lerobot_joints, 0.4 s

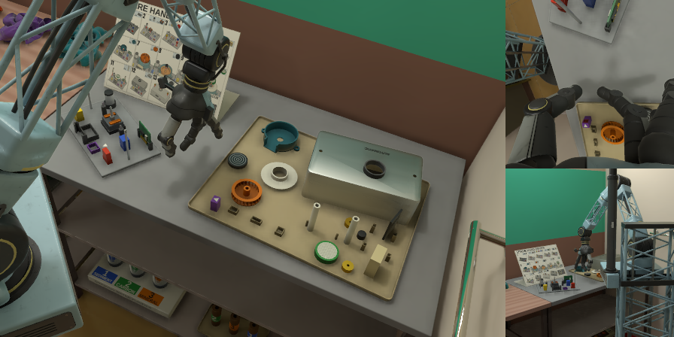R joints -11 35 24 114 -9 48 15, 497 291 959, -27 -3 -96, 87 42 -26, 26, tips 0 -26 175, 30 125 157, 0 24 178, -30 124 157. Torso joints 552. Base. Camera 196 -561 1823, 37 59 -72, 89 -44 9
{"j1.pos": -11.2, "j2.pos": 34.9, "j3.pos": 24.0, "j4.pos": 114.4, "j5.pos": -9.2, "j6.pos": 47.8, "j7.pos": 14.9, "grip.pos": 17, "thumb_x.pos": 0.0, "thumb_y.pos": -25.7, "thumb_z.pos": 175.5, "index_x.pos": 30.3, "index_y.pos": 124.7, "index_z.pos": 156.6, "middle_x.pos": 0.0, "middle_y.pos": 23.7, "middle_z.pos": 178.0, "ring_x.pos": -30.3, "ring_y.pos": 124.5, "ring_z.pos": 156.7, "t1.pos": 551.5, "forward.pos": 0.0, "left.pos": 0.0, "turn_left.pos": 0.0}

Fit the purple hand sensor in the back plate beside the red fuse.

{"j1.pos": -5.9, "j2.pos": 34.2, "j3.pos": 27.6, "j4.pos": 116.9, "j5.pos": -13.6, "j6.pos": 44.9, "j7.pos": -0.6, "grip.pos": 17, "thumb_x.pos": 0.0, "thumb_y.pos": -26.1, "thumb_z.pos": 175.6, "index_x.pos": 30.3, "index_y.pos": 125.5, "index_z.pos": 156.1, "middle_x.pos": 0.0, "middle_y.pos": 23.4, "middle_z.pos": 177.9, "ring_x.pos": -30.3, "ring_y.pos": 125.0, "ring_z.pos": 156.7, "t1.pos": 551.5, "forward.pos": -0.1, "left.pos": 0.0, "turn_left.pos": 0.0}
